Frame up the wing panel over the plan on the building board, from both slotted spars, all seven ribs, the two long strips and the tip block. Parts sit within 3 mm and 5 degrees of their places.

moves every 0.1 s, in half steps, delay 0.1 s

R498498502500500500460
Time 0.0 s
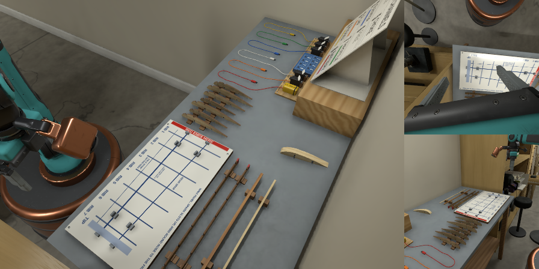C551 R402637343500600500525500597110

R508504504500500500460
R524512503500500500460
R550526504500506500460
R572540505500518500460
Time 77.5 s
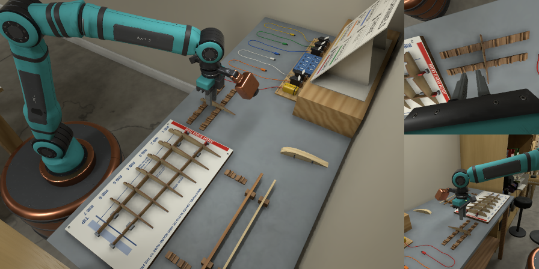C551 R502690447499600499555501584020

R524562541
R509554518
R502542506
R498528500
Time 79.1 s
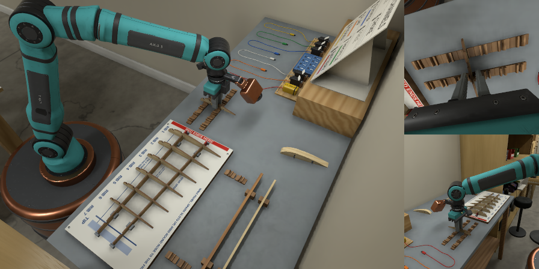C551 R505701451500600500555500583020

R498498500500500500480
hold
hold
hold
R498490500
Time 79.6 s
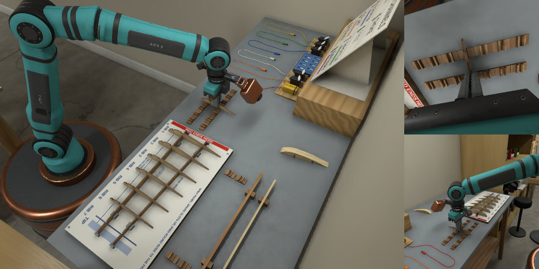C551 R505701451500600500555500583003

R498476498
R494454494
R487424483
R474410461
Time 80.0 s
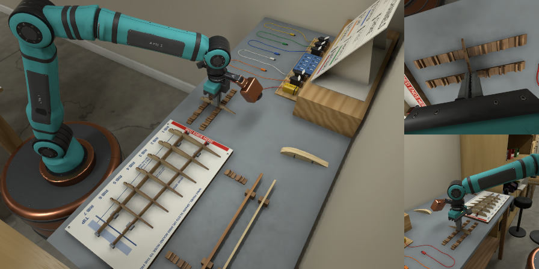C551 R505698451500600500555500583003

R453414430
R435434401
R423458381
R416478372
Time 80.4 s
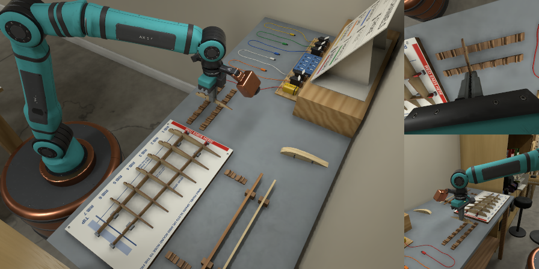C551 R500687443500600500555500584003

R414490368
R414496368
R412496366
R412498368
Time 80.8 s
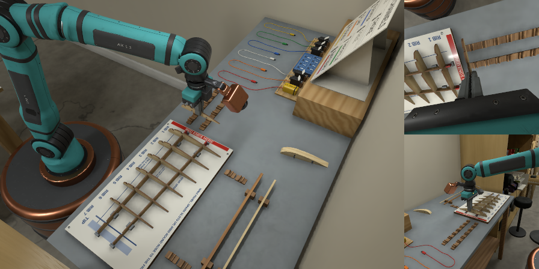C551 R487684423500600501555499583003

R412498366
R414498368
R414498366
R414498368
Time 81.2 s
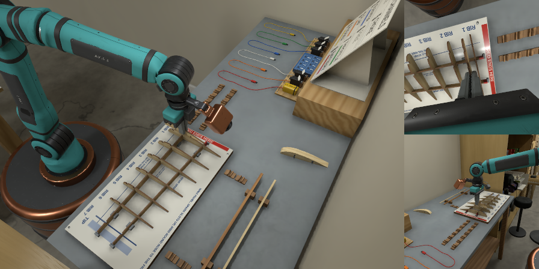C551 R473684400500600501555499583003

R412498366
R412498368
R414498366
R414498368
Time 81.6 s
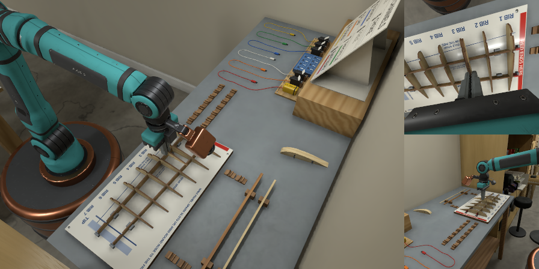C551 R462684382500600501555499583003

R414498366
R414498368
R412498368
R414498368
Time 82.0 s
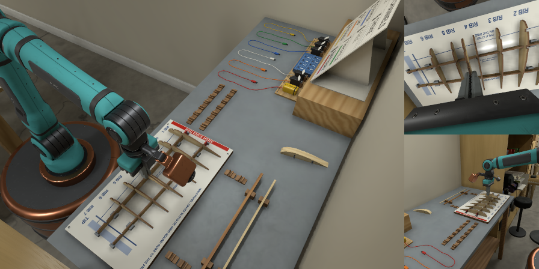C551 R447684359500600501555499583003

R414502368
R418512374
R427530387
R442544413
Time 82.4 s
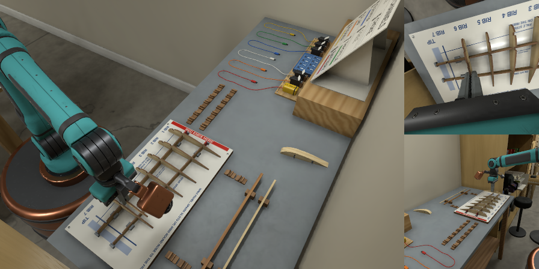C551 R436685341500600501555499583003

R464548446
R481540473
R492526490
R496514498
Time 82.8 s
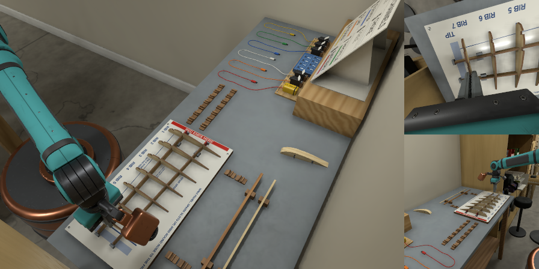C551 R429692330500600500555500583003

hold
hold
hold
R500498502
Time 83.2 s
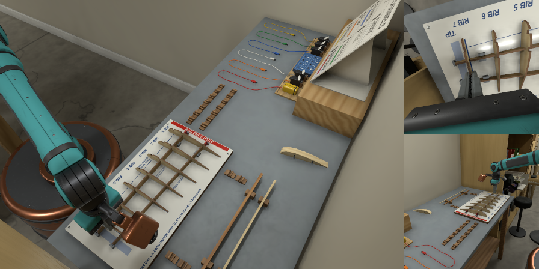C551 R429694329500600500555500583003

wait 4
R500496504
R500496506
hold
hold
hold
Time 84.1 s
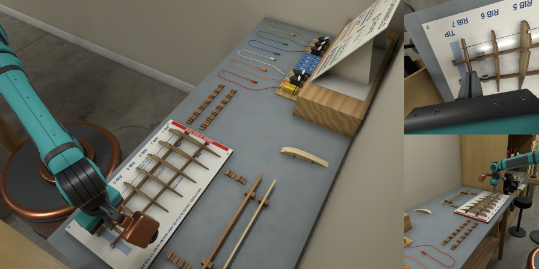C551 R429694330500600500555500584003

R498498502
R498502502
R500504500
R500508500
R500510502
